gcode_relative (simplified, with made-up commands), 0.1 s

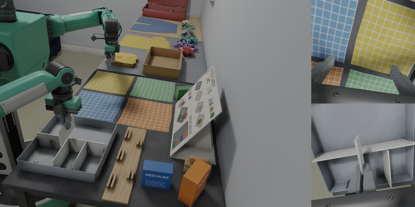R 407 -356 944, 2 0 -100, 100 -9 2, 3. L 468 178 966, 0 0 -100, 0 100 0, 110. Base. Camera 703 -1055 1523, 2 84 -53, 99 4 11

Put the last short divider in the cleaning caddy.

T1 G91 G1 X-15.9 Y-9.8 Z-0.3 A0.0 B0.0 C0.0 S0.1
